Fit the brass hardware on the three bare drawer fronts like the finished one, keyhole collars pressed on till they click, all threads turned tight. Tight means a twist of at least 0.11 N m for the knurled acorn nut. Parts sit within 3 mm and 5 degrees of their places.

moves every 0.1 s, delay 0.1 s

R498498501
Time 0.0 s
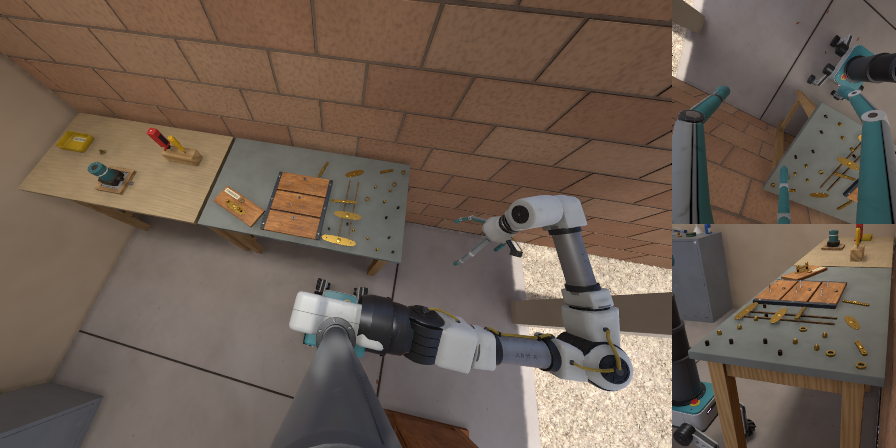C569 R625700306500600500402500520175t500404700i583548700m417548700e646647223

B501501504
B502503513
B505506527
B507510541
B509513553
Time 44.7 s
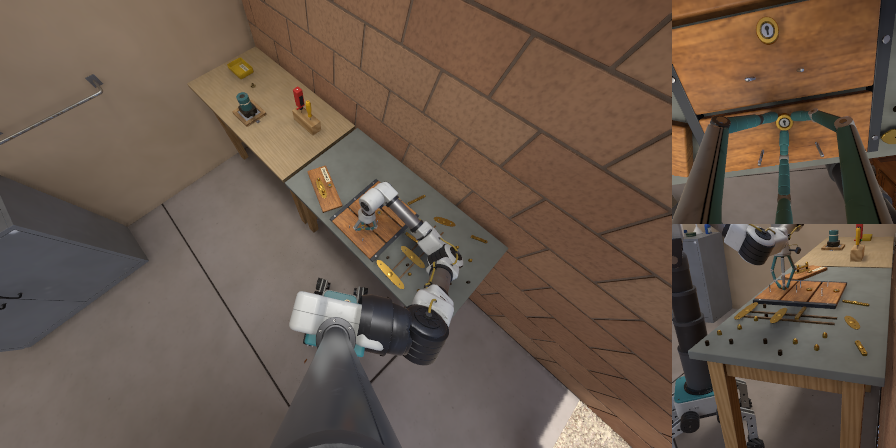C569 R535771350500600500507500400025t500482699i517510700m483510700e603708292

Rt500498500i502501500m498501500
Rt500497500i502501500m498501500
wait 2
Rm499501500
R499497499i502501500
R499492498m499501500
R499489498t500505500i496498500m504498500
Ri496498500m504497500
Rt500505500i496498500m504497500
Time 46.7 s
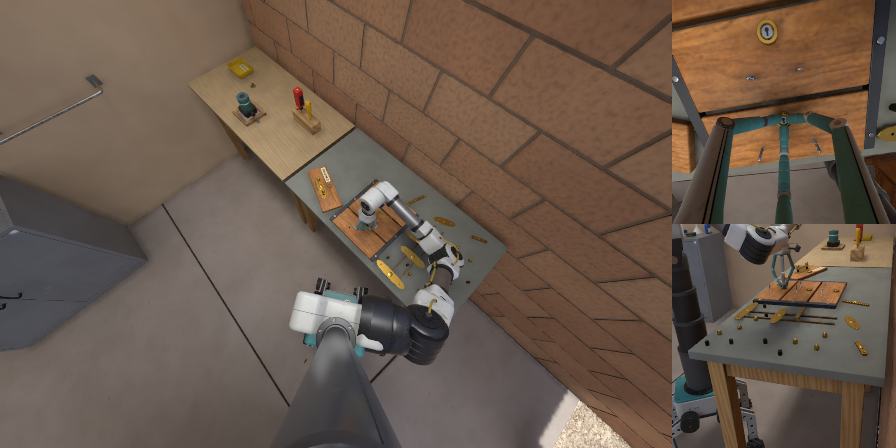C569 R535769349500600500507500400008t500490698i509505698m491505698e603707293

R499512499t500496502i503502502m497501502
R499513499i504502502m496501502
Rt500495502
Rt500494502m495501502
Rt500493503i505502503m494501503
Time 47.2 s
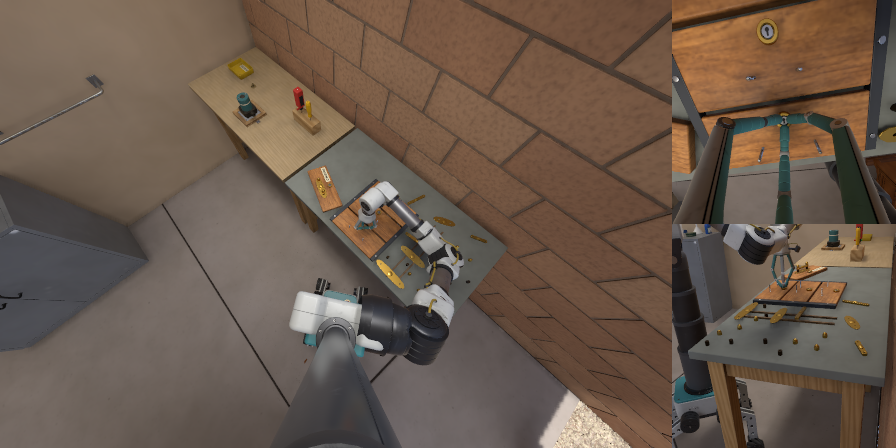C569 R535769350500600500507500400008t500490698i509506698m491506698e603707294

hold
Rt500492503i506502503m493502503
Rt500491503i506502503
R499510499i507502503m492502503
R499506499t500490503i507503504m492502504
R499502499t500484503i513506504m486505504
R499497499t500478503i518509504m481508504
R499495499t500489500i520510503m479509503
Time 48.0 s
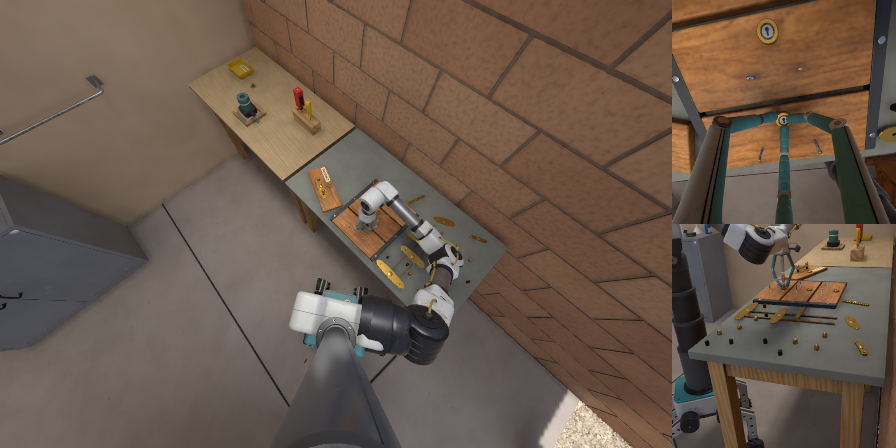C569 R535769350500600500507500400028t500474701i515509700m484509701e603707294

Rt500502499i511506501m489505501
Rt500507498i496499498m504499498
Rt500506499i492496498m508497498
Rm507498498
hold
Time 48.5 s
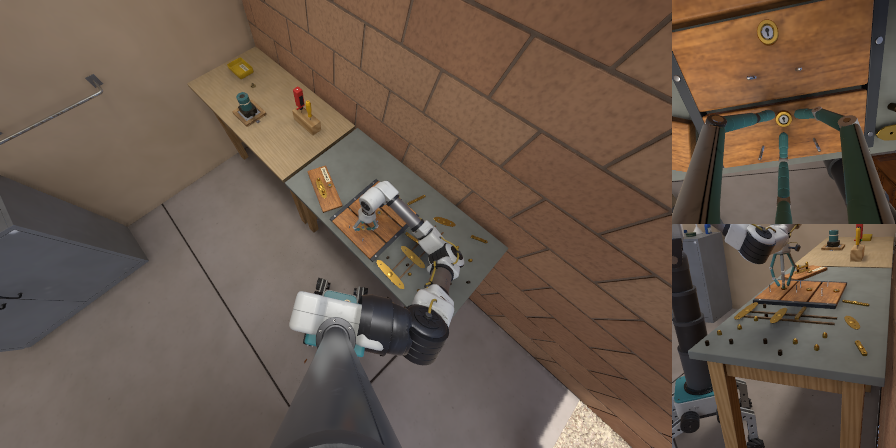C569 R535768349500600500507500400033t500478700i520511700m480511700e603707293

hold
R504494496501498500500t500495500i504502500m496502500
R511489492502495501500t500489500i509505500m491505500
R525486485503491503500t500488500i510506500m490506500
R538486477504487504500m493504500
R554489467506483505500
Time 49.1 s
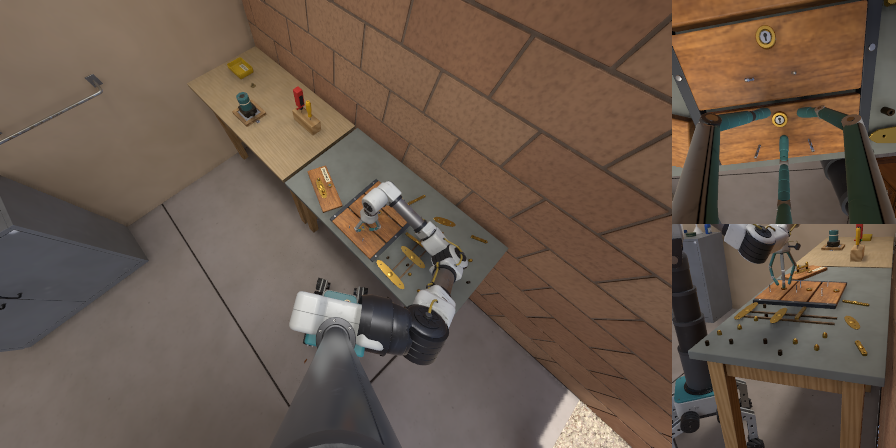C569 R540765347499600502512502401054t500466700i529516700m471517699e611705288

R566491460508479506500
R574494454509476506500
R578496452510474505500
R578499452511474505500
R577501453512474504500
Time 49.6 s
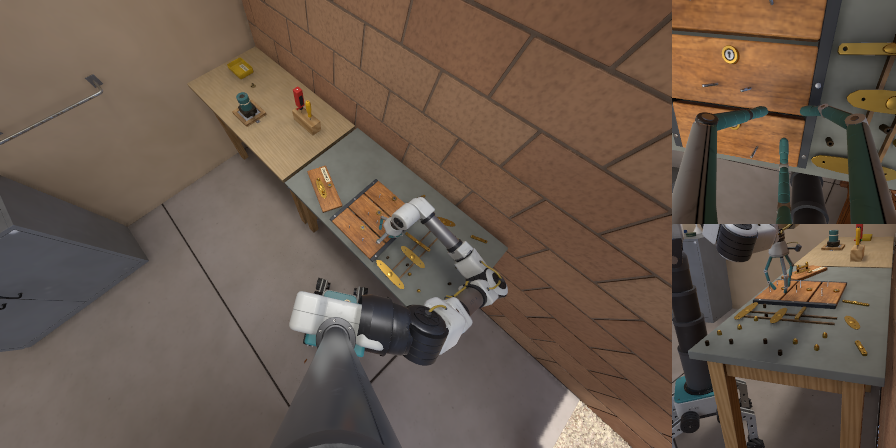C569 R564763333489599511539514409057t500465700i530517700m470518699e636691257

R571503457511477503500
R563504462510480502500
R550505470509484502500
R538506478507487501500
R525506485505491501500
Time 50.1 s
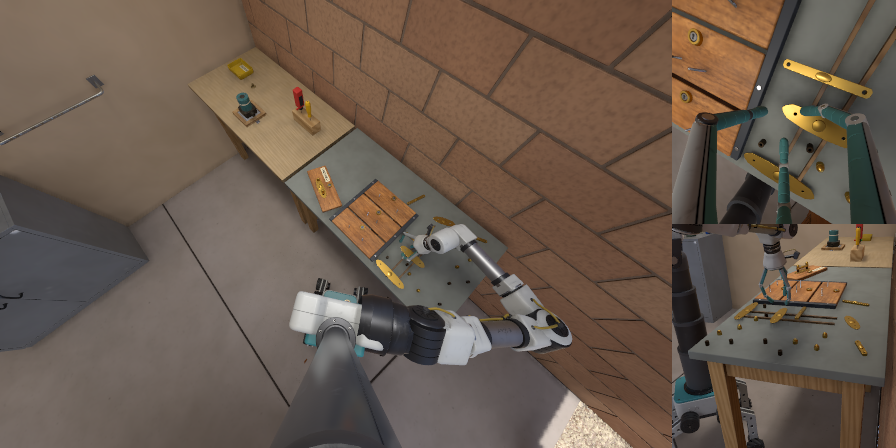C569 R588765319481596520561527426057t500465700i530517700m470518699e645668231

R515506491503494500500
R507504495
hold
hold
hold
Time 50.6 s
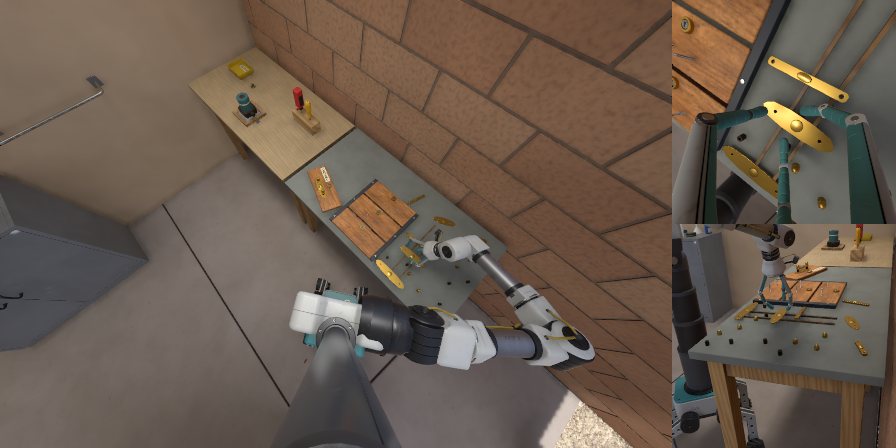C569 R594767316479595522566530431057t500465700i530517700m470518699e646664227

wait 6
R498498499
hold
hold
R498499500
hold
hold
R497503499
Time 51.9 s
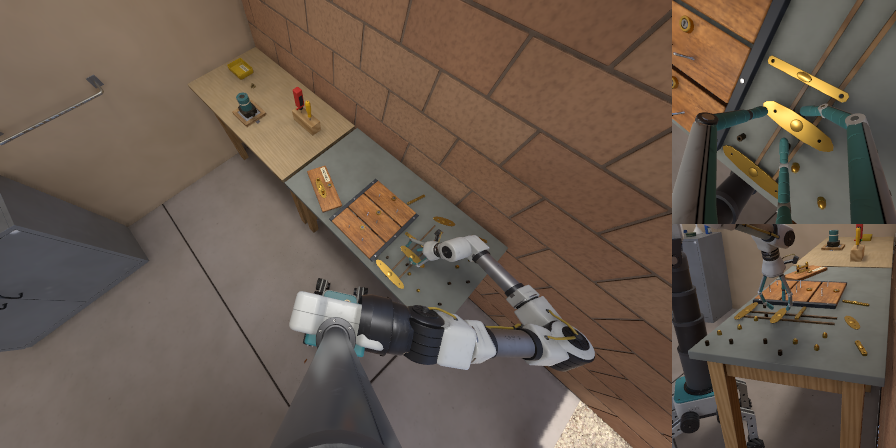C569 R594767316479595522566530431057t500465700i530517700m470518699e646664227

R495507498501500500500
R495512498
R495514498
R497513499
R497511500
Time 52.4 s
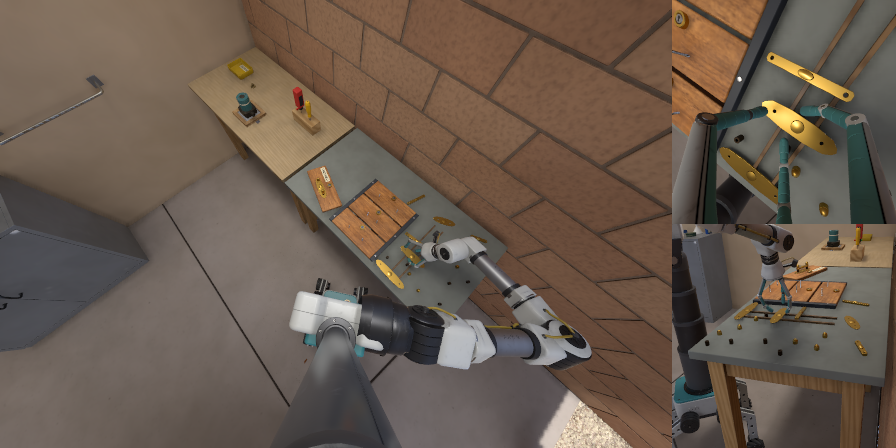C569 R592771316479595522566531431057t500465700i530517700m470518699e645666228

R498508500
R499505499
R499503499
hold
hold
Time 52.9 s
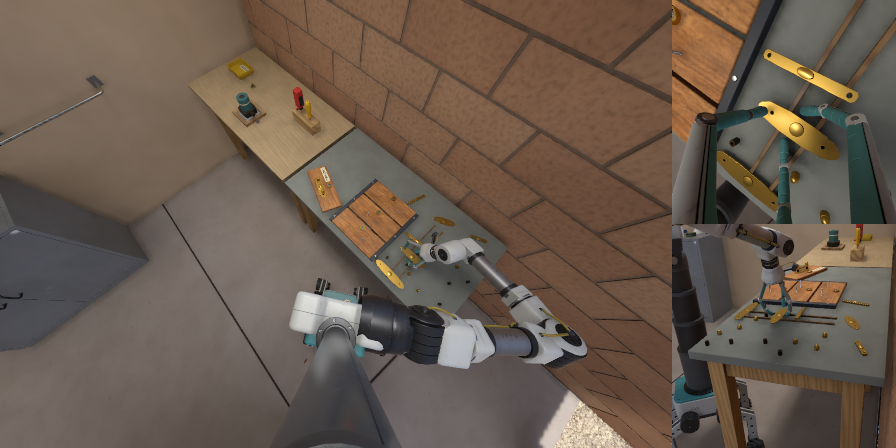C569 R592774316479595522566531431057t500465700i530517700m470518699e645667228

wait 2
Rt500505500i495497500m504498500
hold
Rt500505500i495497500m504497500
Rt500505500i495497500m504497500
Rt500505500i495497500m504498500
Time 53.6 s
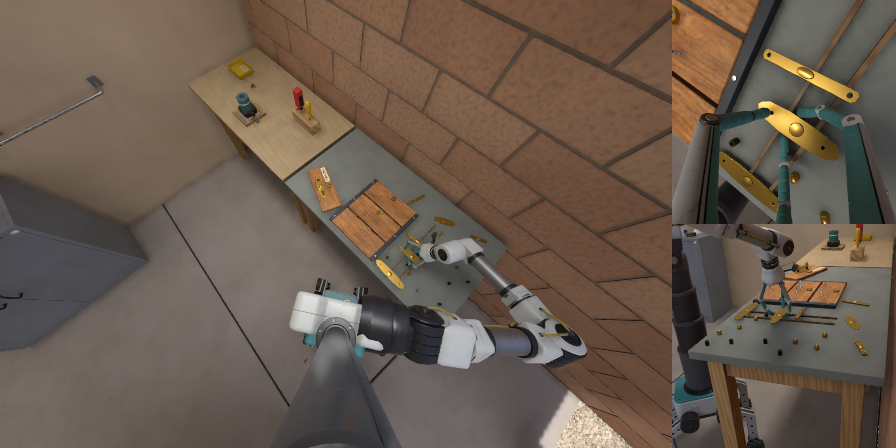C569 R592774316479595522566531431046t500471700i525514700m474515699e645668228

Rt500505500i499499500m501500500
Rt500505500m500501500
Rt500505500
Rt500505500i499500499
Rt500505500
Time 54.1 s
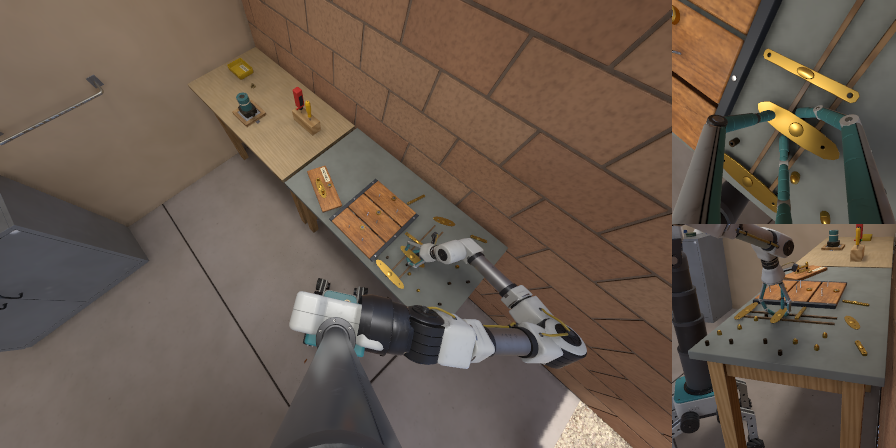C569 R592774316479595522566531431040t500479700i524513700m474515700e645668228

Rt500505500m501500500
Rt500505500
Rt500505500
Rt500505500
Rt500505500
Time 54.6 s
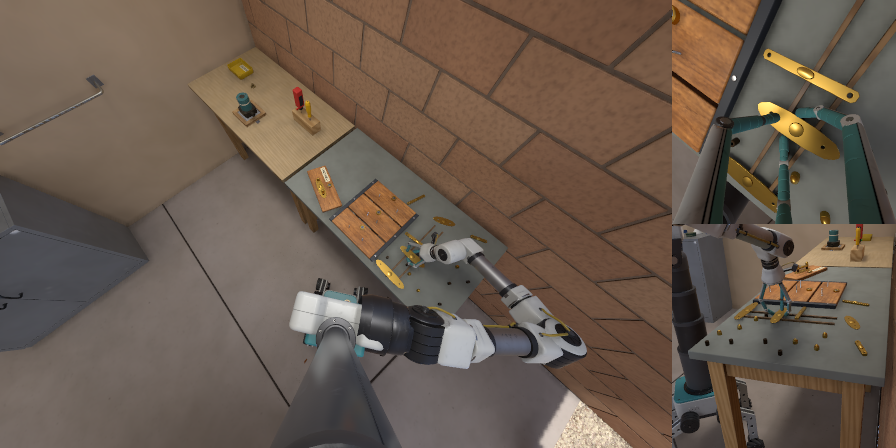C569 R592774316479595522566531431034t500488700i524513700m474515700e645668228

Rt500505500
Rt500505500
Rt500505500
Rt500504498i493497498m507496498
Rt500508496i487493496m513492496
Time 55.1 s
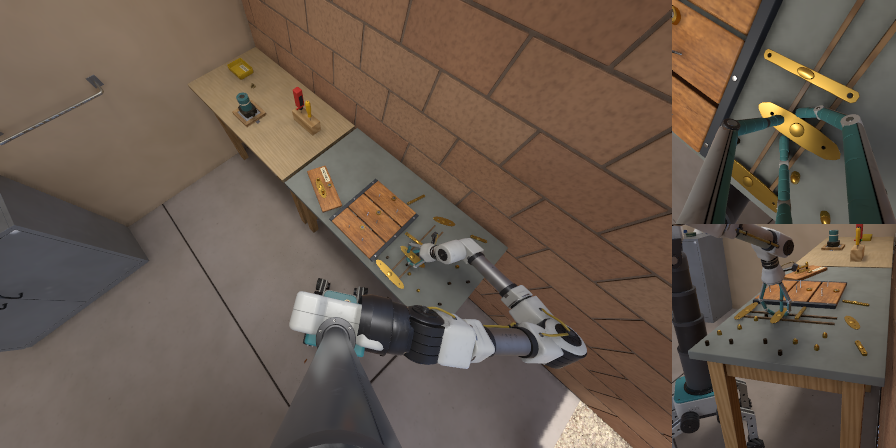C569 R592773316479595523566531431029t500495700i524513700m474515700e645667228

Rt500510495i483491495m517490495
Rt500507497
Rt500502500i488497498m513496498
Rt500501500i487497497m513498497
Ri485497497m514497497
Rt500502499i486497496
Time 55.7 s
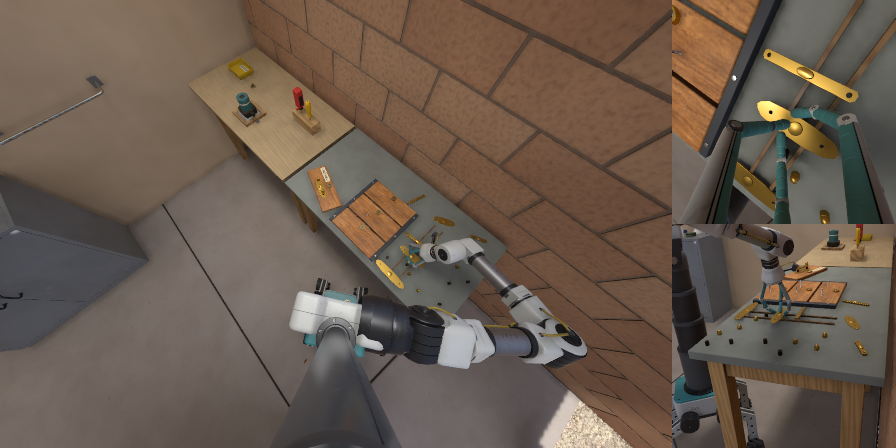C569 R593773316479595522566531431021t500506695i520507698m478507698e645667229

hold
R499499500i486497496
hold
hold
hold
R498499499
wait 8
R494494501
R488488504
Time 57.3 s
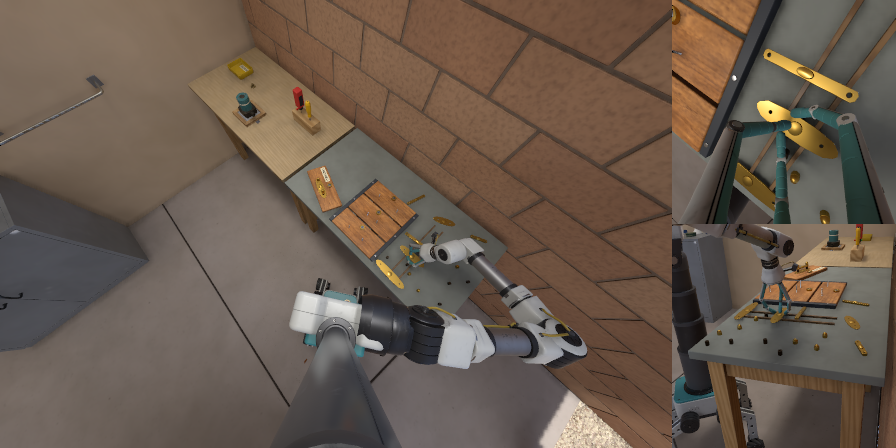C569 R592773316479595522566531431021t500507695i520506698m478507698e645667228

R475483509
R463480514
R447479520
R436479525
R427480529
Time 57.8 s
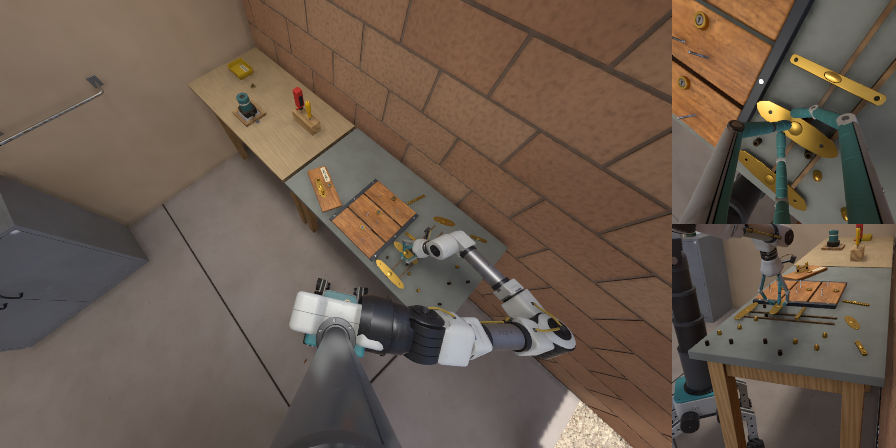C569 R581768321479595522566531431021t500507695i520506698m478507698e644672233

R423481531
R421482531
R420484531
R420485531
R422488530
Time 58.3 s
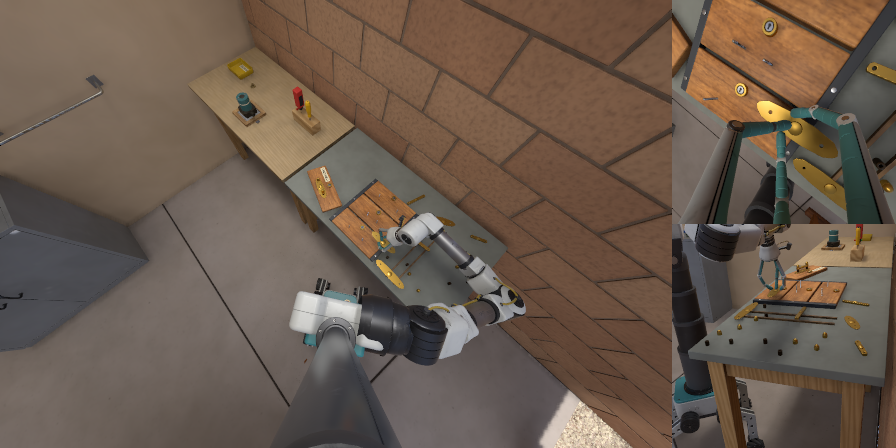C569 R550761333479595522566531431021t500507695i520506698m478507698e631697259

R428490528
R436493524
R448496519
R460498514
R473501509500501500500
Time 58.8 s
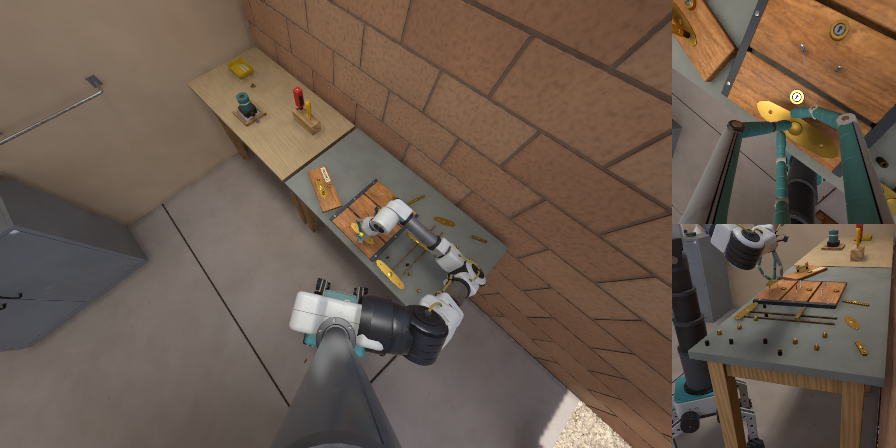C569 R527759342479595522566530431021t500507695i520506698m478507698e616707279

R483502505
hold
hold
hold
hold
hold
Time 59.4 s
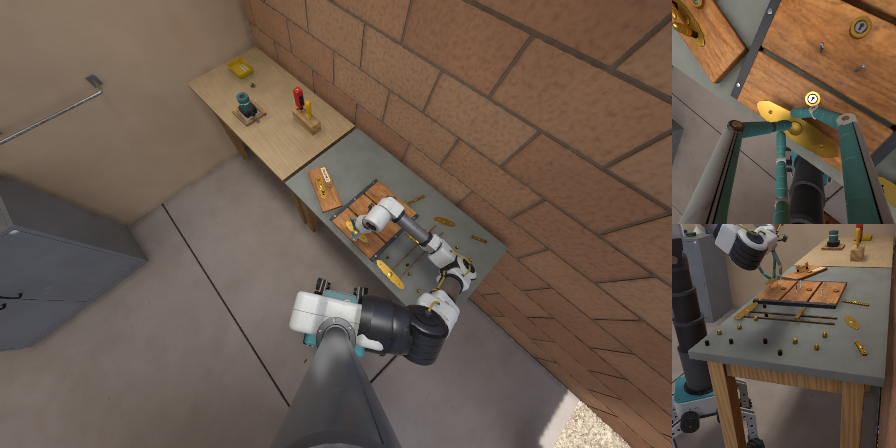C569 R523760343479595522565531431021t500507695i520506698m478507698e612708282

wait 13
R498499500
R498500501
R498502502499500500500
R498504501
R498506501
R499507500
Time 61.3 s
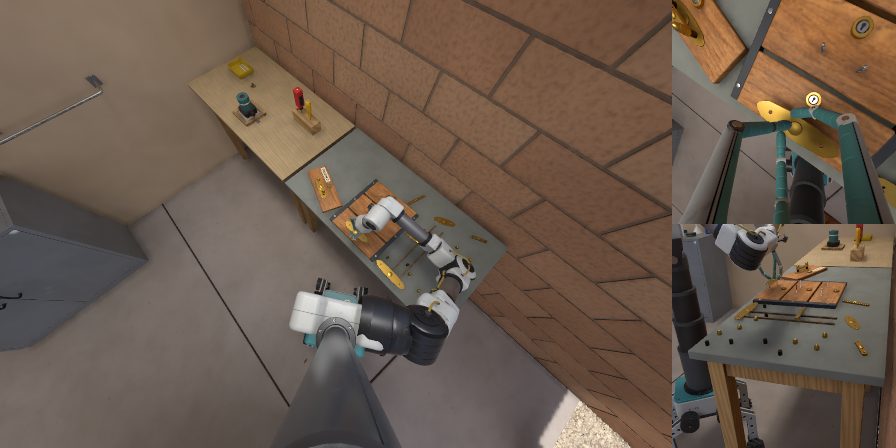C569 R523761344479595522565530431021t500507695i520506698m478507698e612708282

R499507499
R499507499
R499507499
R499507499
R499507499
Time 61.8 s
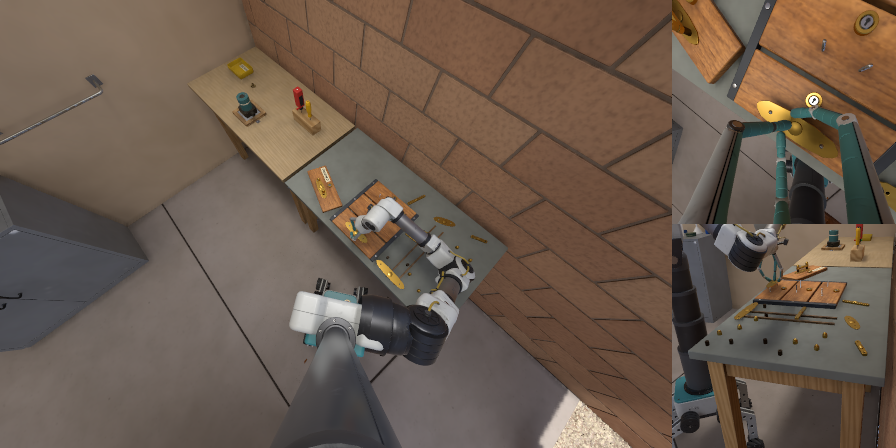C569 R523764344479595521565530431021t500507695i520506698m478507698e612709281

R499507499
R499507499
R499506499
R499506499
R499506499
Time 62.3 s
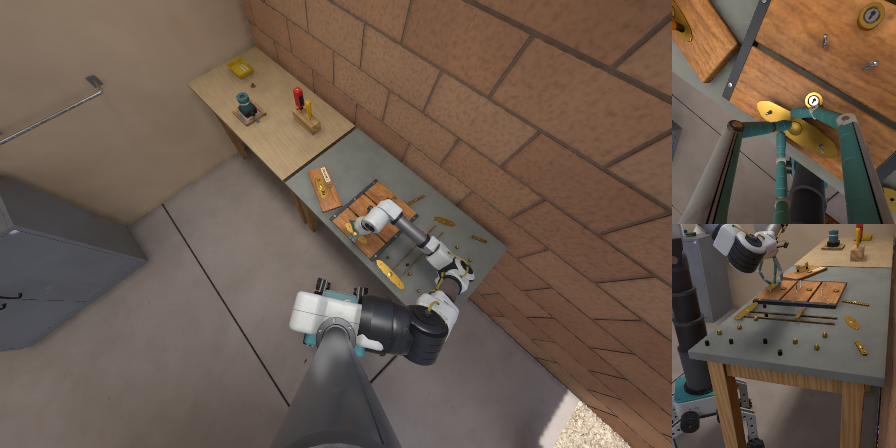C569 R523767344479595521565530431021t500507695i520506698m478507698e611710280

R499506499
R499505500
R499503500
hold
hold
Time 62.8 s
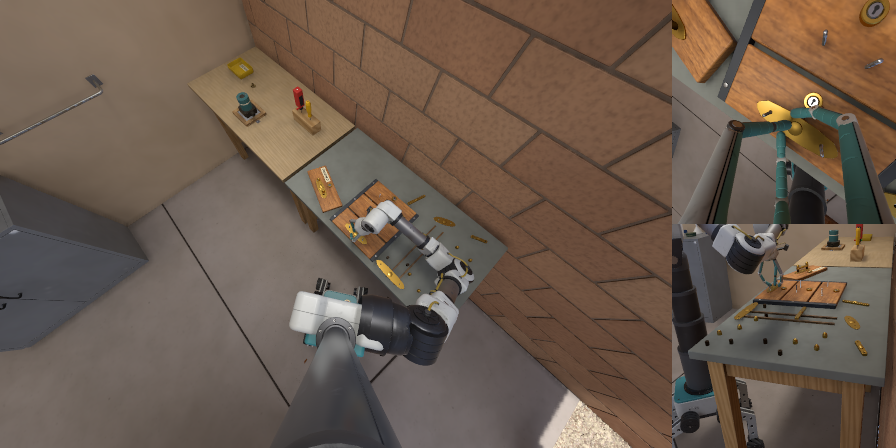C569 R523770344479595521565530431021t500507695i520506698m478507698e611711279

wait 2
R499499498t500499500
R500499497t500491502i491500498m510500498
R501497497t500475504i499505500m502505500
R501495497t500467504i505508501m496508501
R501490497t500475502i506509501m495508501
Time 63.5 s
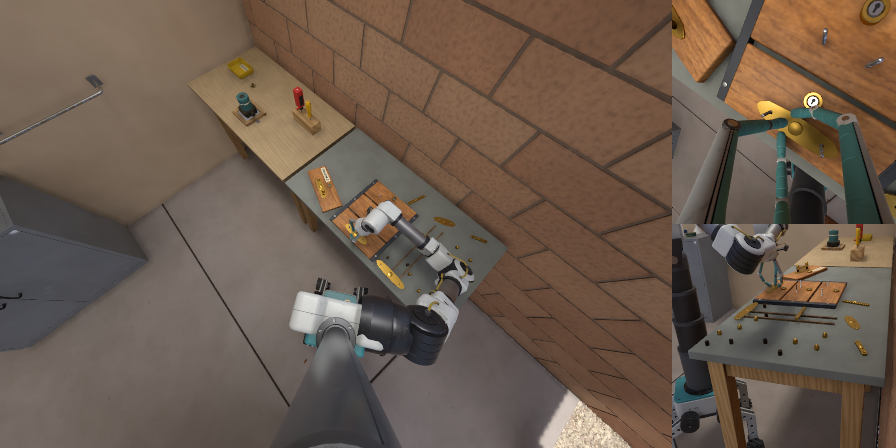C569 R523770344479595522565530431026t500488698i521508698m478509699e612711279

R501484497i506506501m495505501
R499478499t500491501i502502500m498501500
R498475500t500492502
R498477500t500494501i500499500
R498481499t500499500
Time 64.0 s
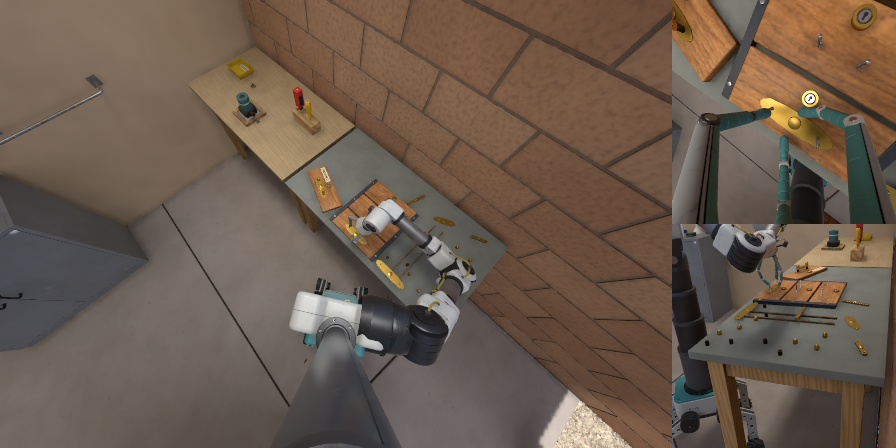C569 R524764343479595522565530430049t500468700i526516699m473515699e612709281

R499488499t500502500
hold
hold
hold
hold
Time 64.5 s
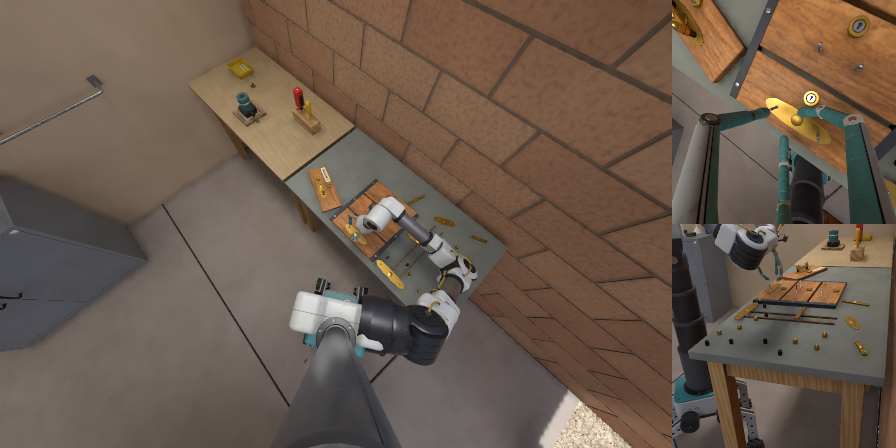C569 R524760343479595521565530430048t500469700i527515699m473515699e613708282

R502494494t500497500i502501500m498501500
R507491488t500495500i504503500m496502500
R517489477
R527491465500501500500
R538494452i501500500m499501500
R547498441
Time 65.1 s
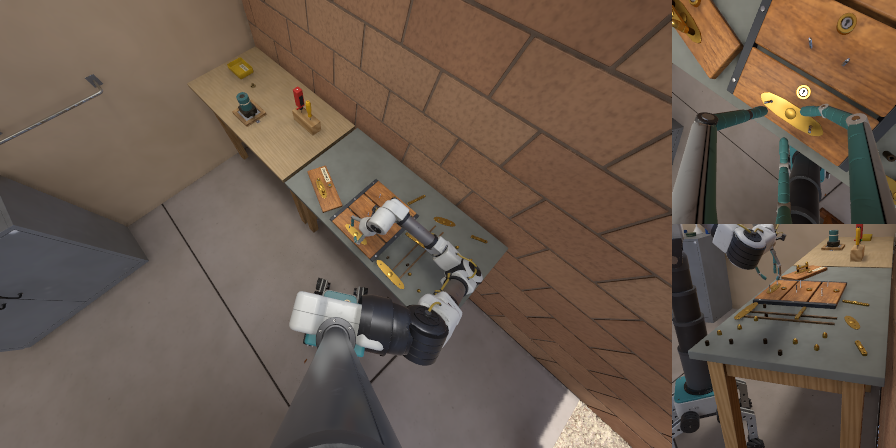C569 R529757336479595522565530430057t500464700i530518699m470517699e621705274

R552502433500501500500
R554505430
R555509429500501499500
R553511431
R549513436500501500500
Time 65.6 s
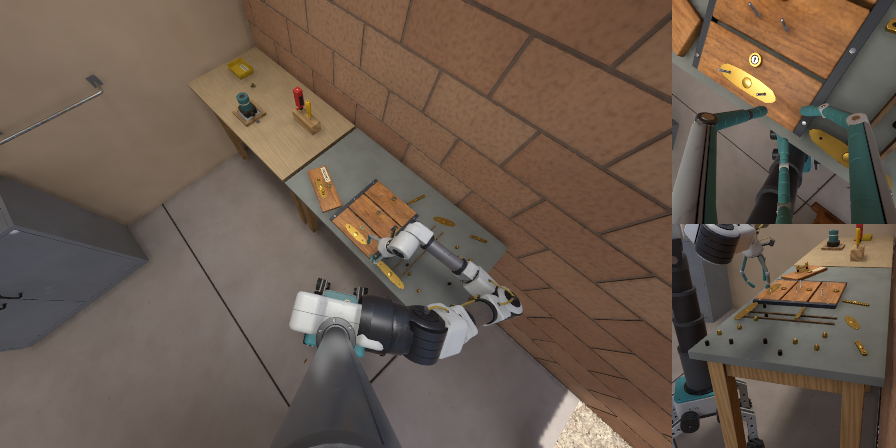C569 R549759313479595523564531429058t500464700i531517699m469518699e639688244

R542513444
R533514456
R524513468500500500500
R515512479
R508509488
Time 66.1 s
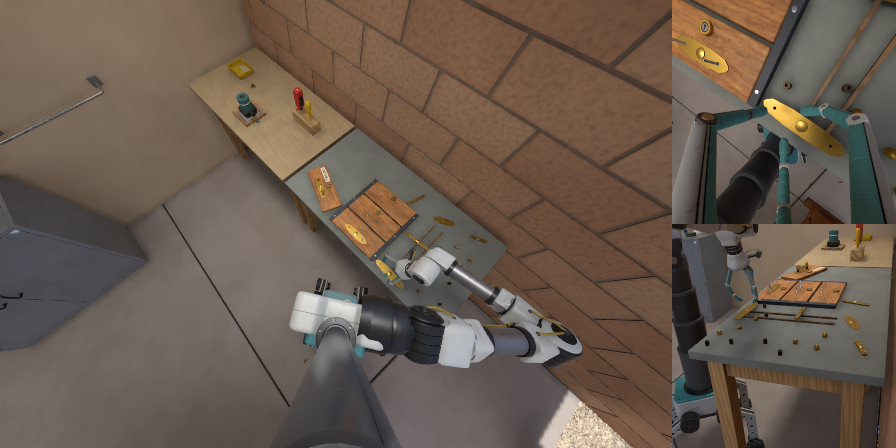C569 R564765295479595523563531429058t500464700i531517699m469518699e645666227

R503506493
hold
hold
hold
hold
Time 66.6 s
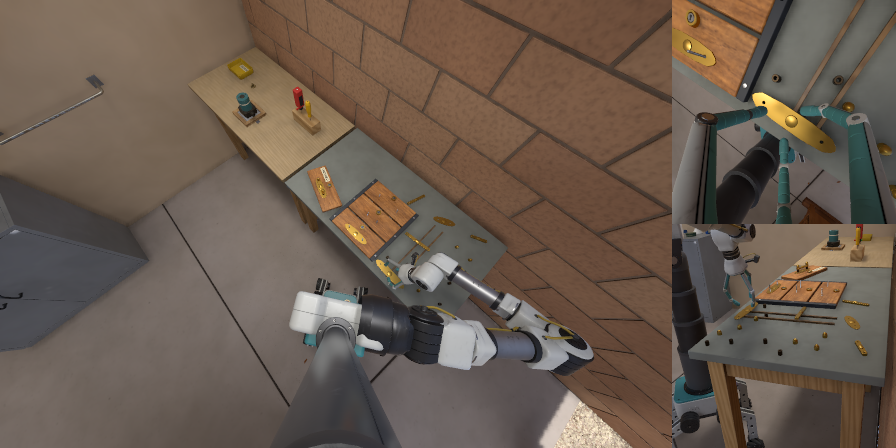C569 R566767292479595523563531429058t500464700i531517699m469518699e646665226

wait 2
R498504499
R497508498
R496513498500501499500
R497514498
R497514499
R498511499
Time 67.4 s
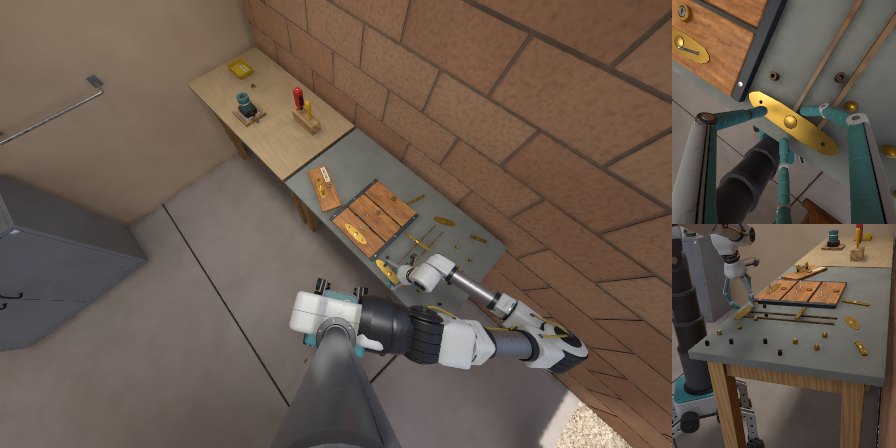C569 R565771292480595523563531429058t500464700i531517699m469518699e645668226

R499508499
R499505499
hold
hold
hold
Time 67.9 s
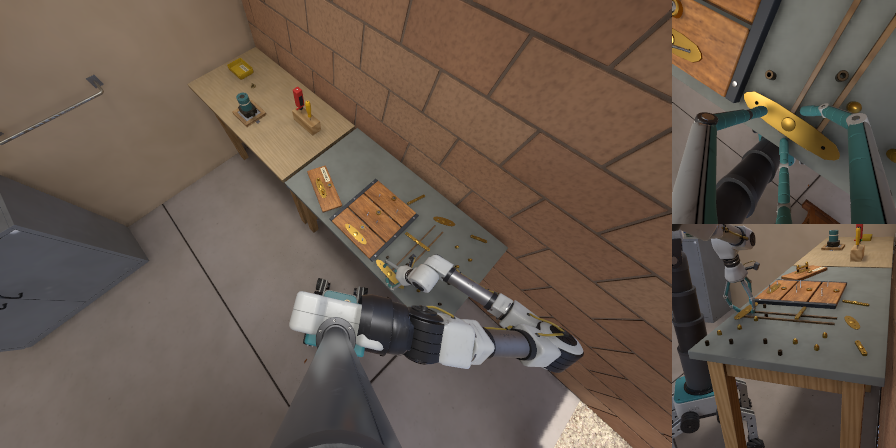C569 R565774292480595523563530429058t500464700i531517699m469518699e645670226

hold
Rt500506500i496498500m504498500
hold
Rt500506500i496498500m504498500
Rt500506500i496498500m504498500
Rt500506500i496498500m504498500
Rt500506500i496498500m499500500
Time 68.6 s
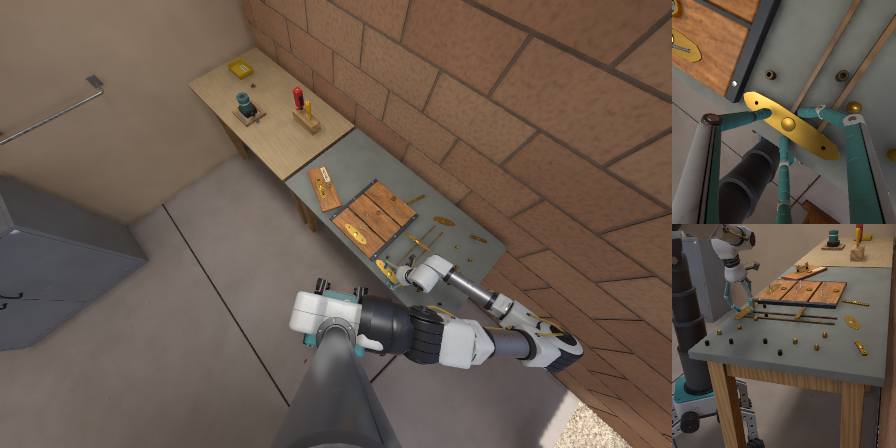C569 R565774292480595523563530429044t500474700i525514699m474515699e645670226

Rt500506500i501500500m499500500
Rt500506500i501500500
Rt500506500
Rt500506500
Rt500506500
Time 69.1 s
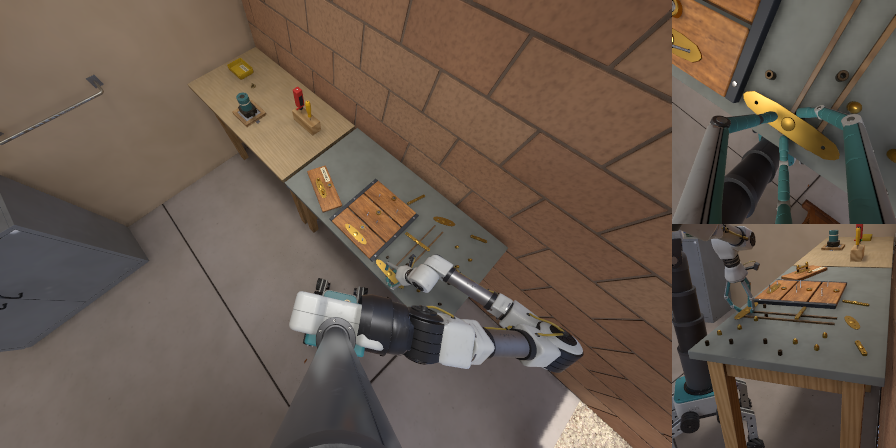C569 R565774292480595523563530429037t500484700i525514700m473515700e645670226

Rt500506500
Rt500506500
Rt500506500
Rt500506500
Rt500502499i497499499m503498499
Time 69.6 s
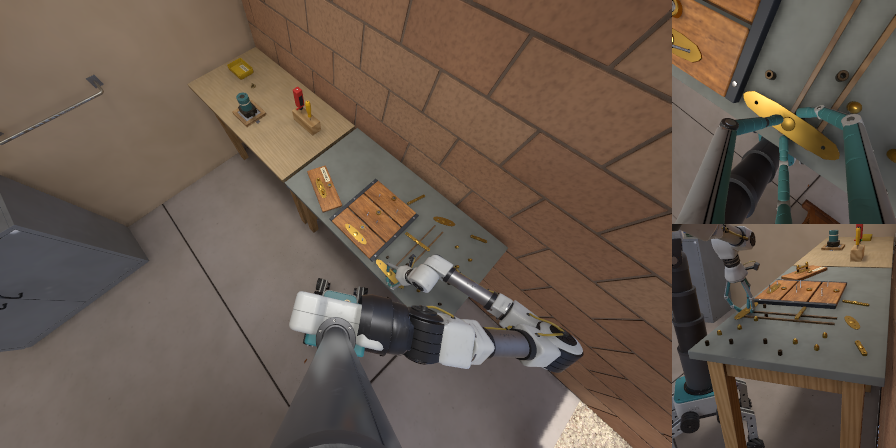C569 R565774292480595523563530429031t500493700i525514700m473515700e645670226

Rt500506497i491496498m509495498
Ri490495498m509495498
Rt500505498i491495498m509495498
Rm508497498
Ri492497498
hold
Rt500503499
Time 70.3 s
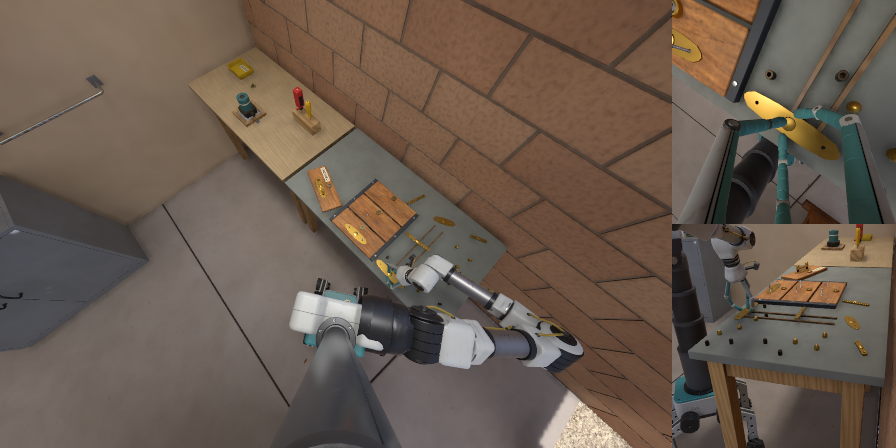C569 R565773292480595523563530429019t500500697i521510698m478510698e645669227

Rt500503500i492498499m508498499
Rt500503499i491497498m509497498
Rt500504498i489496497m511496498
Rt500505497i488495496m512496497
R498497502t500506498i486495496m514495497
R499491505i486494496
R499483515
R500476528500499500500
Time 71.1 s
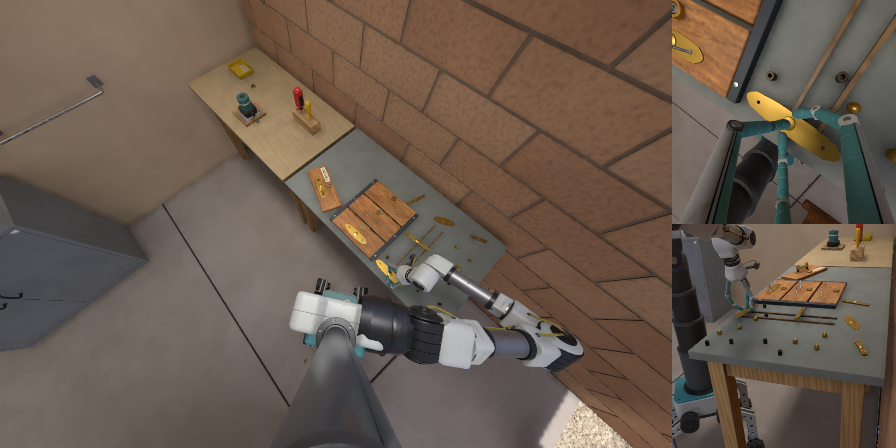C569 R565772293480595523563530428022t500506695i521508698m478510699e645669227

R501473546i486496496m514495496
R502473564e496522529
R501476578t500503500i485494496m513493496
R503480583500499500500i493497499m506497499
R502486563t500490505i504503504m496503504
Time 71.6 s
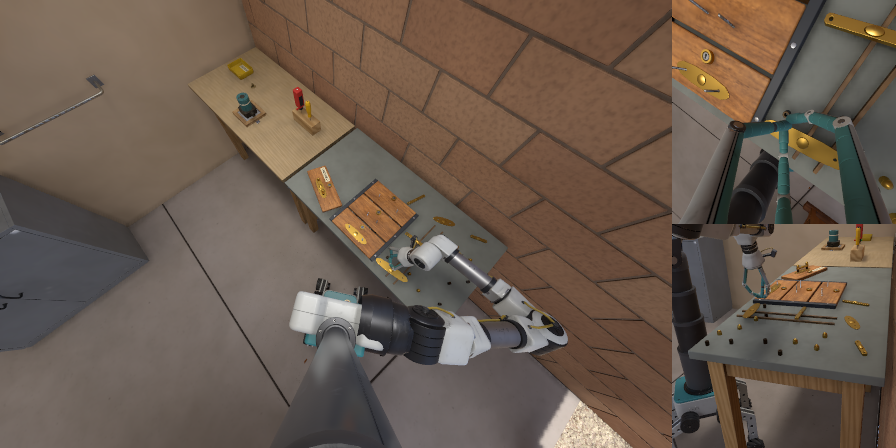C569 R566763316480595522564530429007t500508695i509505696m490505696e643679238

R500491537i502502503m498502503
R499495515i500501502m500501502
Ri497499501m503498501
Ri496498501m503498501
Ri496498500m504498500
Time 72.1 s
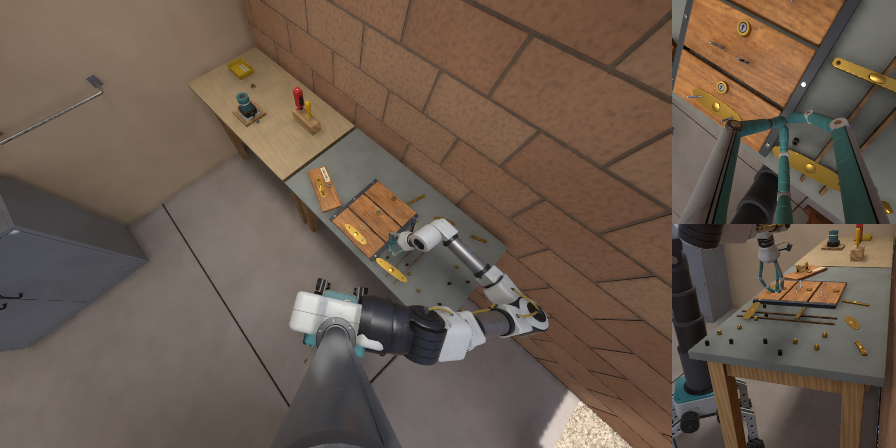C569 R567761325480595522564530429005t500498700i510506700m489506700e641683244

R499498499499502500500t500492500i500500499m501500500
R498494496498507500500t500486500i505503500m495503500
R498491491495514501500t500483500i511506500m490506500
R497490483492524502500t500483500i514508500m486508500
R497492473489534502500t500484500i515509500m485508500
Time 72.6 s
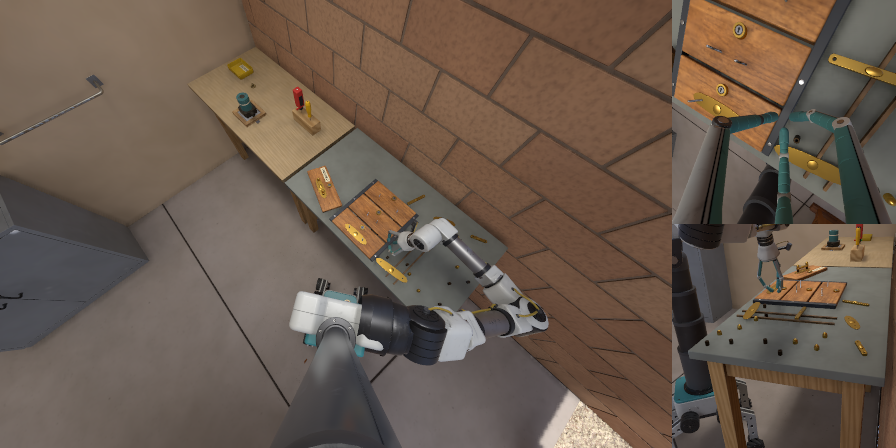C569 R567759323481596521555528421031t500478700i519511700m482511700e641683244

R496496462486546502500t500485500i514508500m486508500
R495502454484555501500
R495507450483561500500
R495512450484562499500
R495515455486558498500
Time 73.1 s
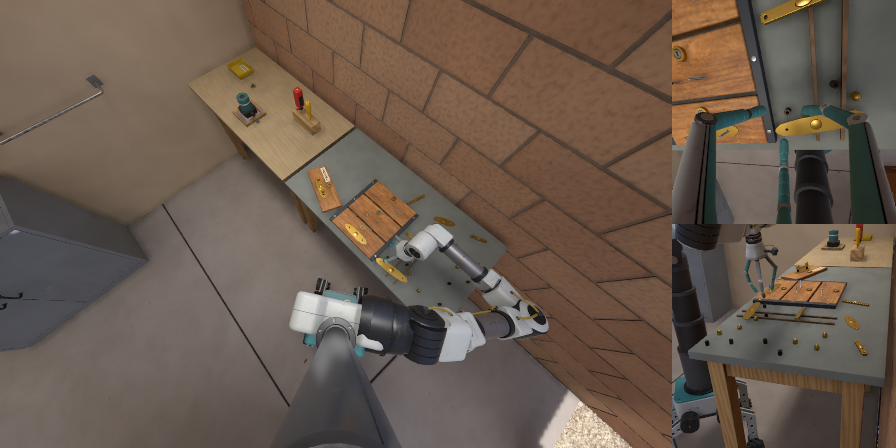C569 R566761307491599511492510401062t500463700i532519700m468519700e641685242

R496516462489551497500
R496516472492541497500
R497514481494531497500
R497511489496521498500
R499508494497514499500
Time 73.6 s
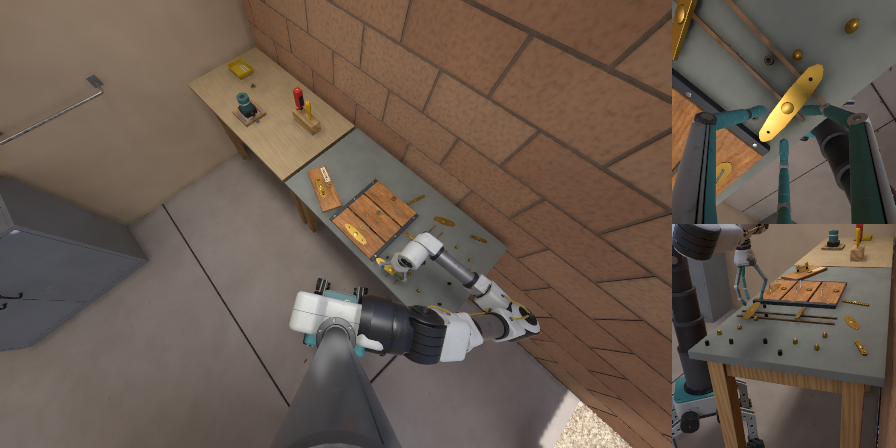C569 R566766296498600504444502417062t500463700i532519700m468519700e639690241

hold
hold
hold
R498499500
hold
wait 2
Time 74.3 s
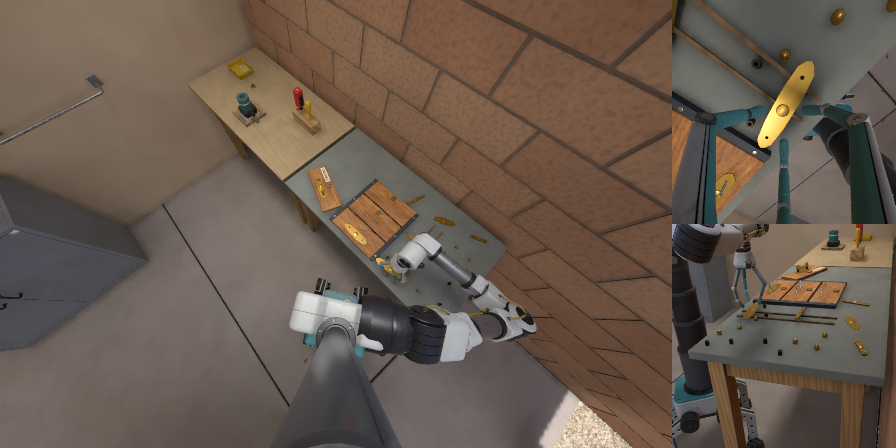C569 R566768295498600502437500423062t500463700i532519700m468519700e638692241

R498503499499499499500
R498508498498499499500
R498513498497499499500
R498515498
R498514498
R498511499
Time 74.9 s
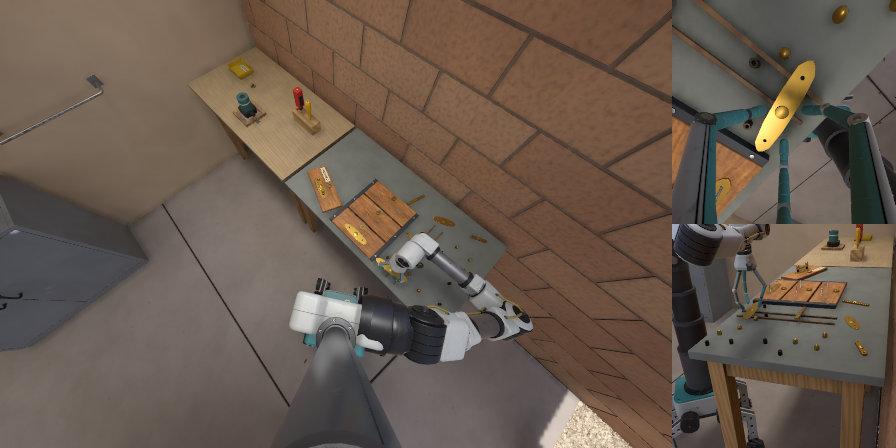C569 R566772295499600499437499422062t500463700i532519700m468519700e636694241

R499508499
R499505500
hold
hold
hold
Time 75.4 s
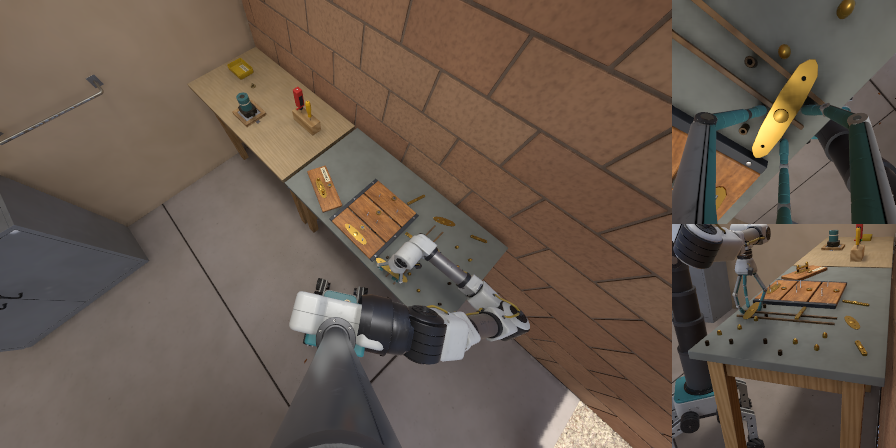C569 R566775295499600499438499422062t500463700i532519700m468519700e636695241

hold
Rt500506500i496498500m505497500
hold
R499499499t500506500i496497500m505497500
Rt500501500i496497500m501499500
Rt500504499i497498499m504497499
Rt500511497i490494497m512492497
